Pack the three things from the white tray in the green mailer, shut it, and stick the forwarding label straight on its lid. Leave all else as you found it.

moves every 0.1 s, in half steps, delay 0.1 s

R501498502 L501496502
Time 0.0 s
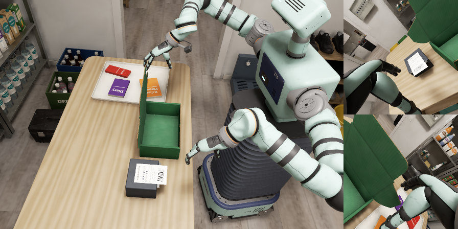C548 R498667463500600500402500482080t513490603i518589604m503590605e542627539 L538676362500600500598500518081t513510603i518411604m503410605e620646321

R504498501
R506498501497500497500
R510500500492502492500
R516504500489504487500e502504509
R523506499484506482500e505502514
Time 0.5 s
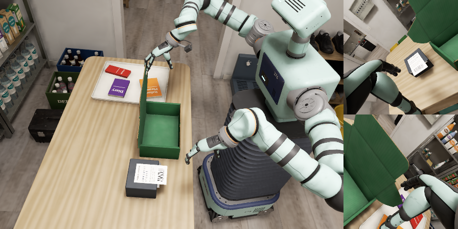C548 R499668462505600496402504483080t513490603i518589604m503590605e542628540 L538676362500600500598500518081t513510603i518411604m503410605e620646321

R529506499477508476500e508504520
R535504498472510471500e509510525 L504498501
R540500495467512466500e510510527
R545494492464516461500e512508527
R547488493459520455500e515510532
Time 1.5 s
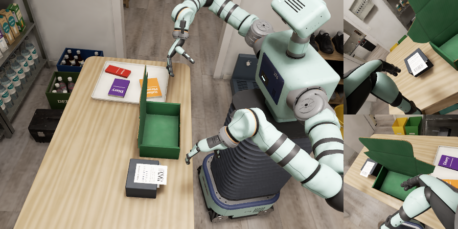C548 R522659455551545427427567491080t513490603i518589604m503590605e550631556 L538676362500600500598500518081t513510603i518411604m503410605e620646321

R513416507442544423500e534508541 Le496500501
R496410518444548417500e538506540
R481410528443550411500e540508540
R463412543442552408500e543502537
R449420558442554404500e547496536
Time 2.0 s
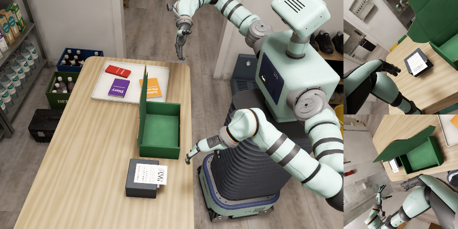C548 R520633459514468406484593466080t513490603i518589604m503590605e560632567 L538676362500600500598500518081t513510603i518411604m503410605e620646321

R442436573443556402500
R437456586445556401500
R432478597445556401500
R436500604445556401500
R447520611447554401500
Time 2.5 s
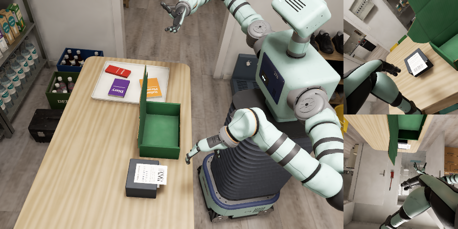C548 R500621483428455447527553419080t513490603i518589604m503590605e575630577 L538676362500600500598500518081t513510603i518411604m503410605e620645321

R464538611448554406500
R483552605448554408500
R502562597450554408500
R519566587453552413500
R534568574456548418500
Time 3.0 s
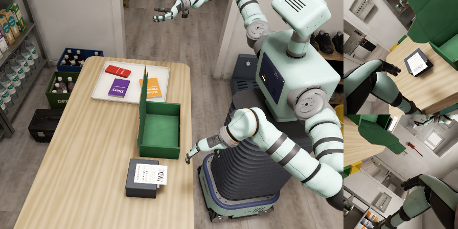C548 R493639515405532504492487401080t513490603i518589604m503590605e594623581 L538676362500600500598500518081t513510603i518411604m503410605e620645321

R547566562459546422500
R557560553462544425500
R566552544465542432500
R567546536470540437500
R567538530475536443500
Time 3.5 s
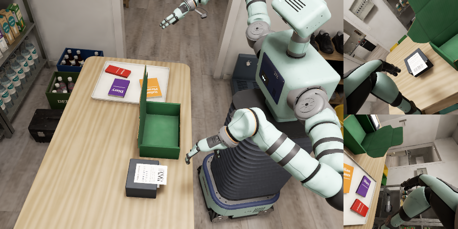C548 R508657529446583513444477420080t513490603i518589604m503590605e605617580 L538676362500600500598500518081t513510603i518411604m503410605e620645321

R567530522477532449500
R562524517480528456500
R555516513484524463500
R547510509487520468500e519482488
R537506507491516475500e513482487
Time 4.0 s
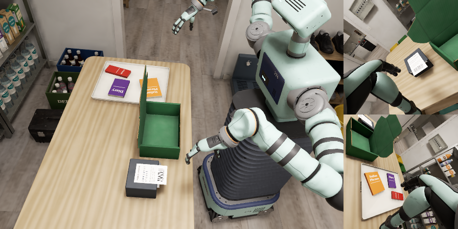C548 R526665534488599504418493443080t513490603i518589604m503590605e614612577 L538676362500600500598500518081t513510603i518411604m503410605e620645321

R528504504493510484500
R518500502494506490500
R510498500497504495500
hold
hold
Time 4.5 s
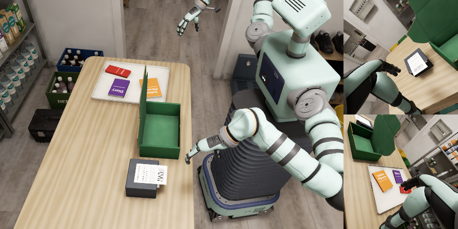C548 R532666534500600500414500450080t513490603i518589604m503590605e618610575 L538676362500600500598500518081t513510603i518411604m503410605e620645321

hold
hold
hold
R504494501
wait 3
B503503497
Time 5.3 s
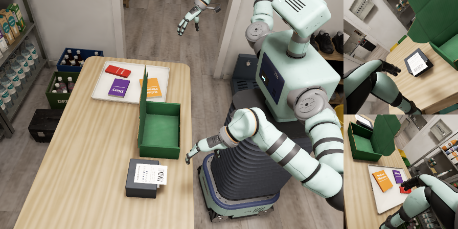C548 R532665534500600500414500450080t513490603i518589604m503590605e618609575 L538676362500600500598500518081t513510603i518411604m503410605e620645321

B510512489
B520523480
B529532471
B535539465
B538542462
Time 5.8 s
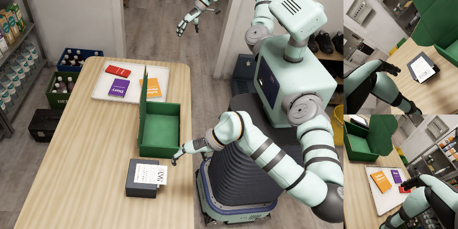C548 R530665530499600500410499456080t513490603i518589604m503590605e618609566 L524675357500600500599500511081t513510603i518411604m503410605e606646313

B538541463
L503494506 B534537466
B527530473
B518520482
B508508492
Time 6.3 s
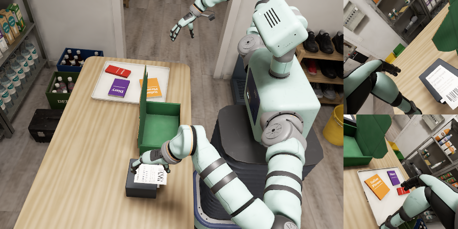C548 R524666519500600500406500467080t513490603i518589604m503590605e617610544 L496676349501600501600499499081t513510603i518411604m503410605e571645295

hold
hold
hold
hold
hold
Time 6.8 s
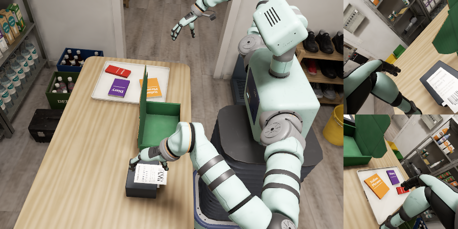C548 R525665521499600500405499468080t513490603i518589604m503590605e617609542 L496675350500600500600500498081t513510603i518411604m503410605e568645293

hold
hold
hold
hold
hold
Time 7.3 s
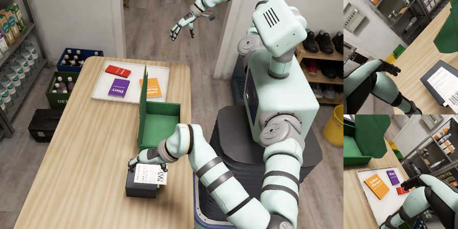C548 R524665520500600500405500468080t513490603i518589604m503590605e617609542 L496676350500600500600500498081t513510603i518411604m503410605e568645293

R498508500e494508500 L500510500e500492500
R498522500e494520496 L498524500e502490500
R502528500e496530494 L500528498e504498500
R504518500e502526494 L502516498e504500500
R506502500e504514496 L506500500e504496500
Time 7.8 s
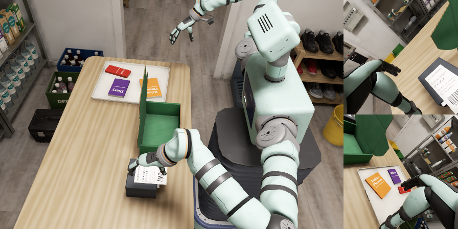C548 R524671520500600500405500468080t513490603i518589604m503590605e617614541 L495682349500600500600500498081t513510603i518411604m503410605e569644293

L506492500
hold
hold
R500498500
hold
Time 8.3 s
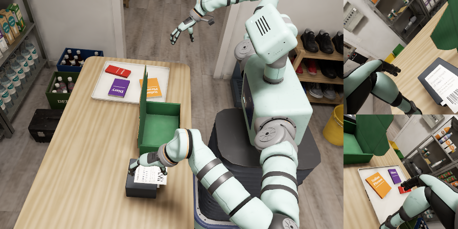C548 R524671520500600500405500468080t513490603i518589604m503590605e617615541 L496681350500600500600500498081t513510603i518411604m503410605e569644293

Rt500496499i500505498m500502499
Rt499489494i500513493m500509495
Rt499483490i500517489m500515491
Rt499484488i500516488m500515489
Rt499488490i500512490m500511491
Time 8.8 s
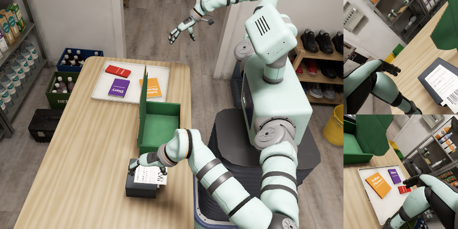C548 R524671520500600500405500468080t512477597i518600599m503600599e617615541 L496681350500600500600500498081t513510603i518411604m503410605e569644293

Rt499494494i500508492m500508493
Rt501497497i500503496
Rm500503498
R500502498t502503503i500493505m500496504
R488512490t501504504i500495504m500496504e478506513
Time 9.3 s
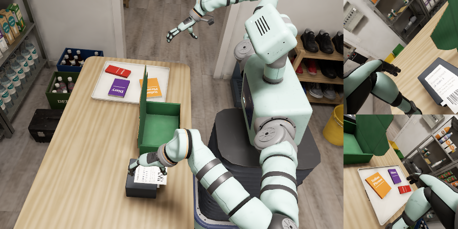C548 R524671520500600500405500468080t512469589i518610590m503610591e617615541 L496681350500600500600500498081t513510603i518411604m503410605e569644293

R475528481500502500500i500495504m500495504e459508521
R459546475500504500500t500503503i500496504m500495504
R447558466500504500500t500502502
R441566462500504500500t500502501i500497502 L502498500
R439568460500504502500t500503502
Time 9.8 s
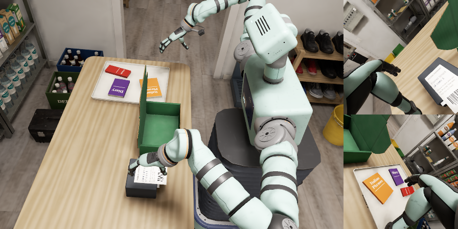C548 R513683513501600500405501470080t513474594i518603596m503603597e603618546 L496681349500600500600500498081t513510603i518411604m503410605e569644293

R439568462500504502500t500501500i500497501m500498500
R439568462500506502500t500498499i501500500m500499500
R437568460t500501500i500499500
R439568460502504502500t500507504i500496502m500497501e416610500
R447570464502504502500t500514507i499490504m500495502
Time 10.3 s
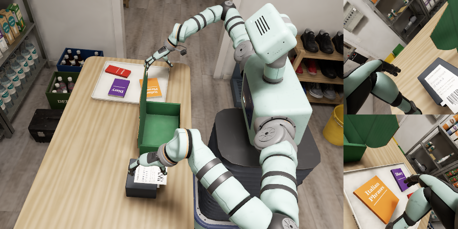C548 R496703503501600499403501474080t513475595i518600597m503601598e578646556 L496681350500600500600500498081t513510603i518411604m503410605e569644293

R461566473t500520508i499487505m500492502
R480552485500502502500t500495497i500505498m500503499
R496536496t500491495
R504518500
Rt500495498
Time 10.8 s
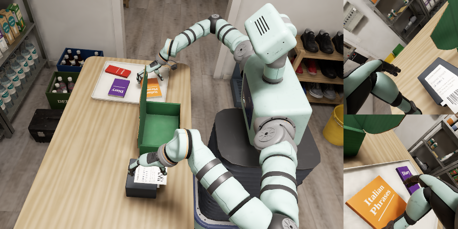C548 R489717498500600500403500476080t513480597i518600598m503601598e566663553 L496681350500600500600500498081t513510603i518411604m503410605e569643293

hold
hold
R500510500
R500524500
R502532500
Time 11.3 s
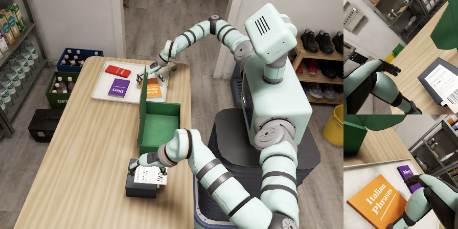C548 R489720498500600500403500476080t513477596i518602597m503602598e566665553 L496681349500600500600500498081t513510603i518411604m503410605e569643293

R502532502
R502528500
R502522500
R502512500
hold
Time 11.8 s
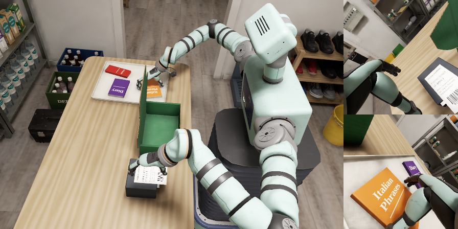C548 R489728498500600500403500476080t513477596i518602597m503602598e566670552 L496681350500600500600500498081t513510603i518411604m503410605e569643293

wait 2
Rt500505503i500494504m500496503
Rt500506503
Ri500493504m500495503
Ri500493504m500495503
Ri500494504m500495503
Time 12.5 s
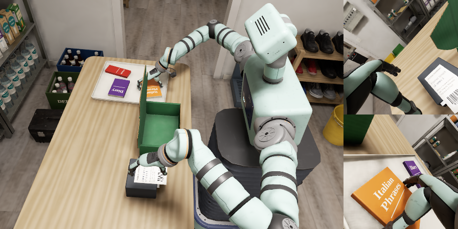C548 R489728498500600500403500476080t513482599i518595601m503598601e566670552 L496681350500600500600500498081t513510603i518411604m503410605e569643293

Rm500496503
Rt500501501i500499500m500495503
Rt500499500i500501499m500495502
Rt500498499m500495502
Rm500495501
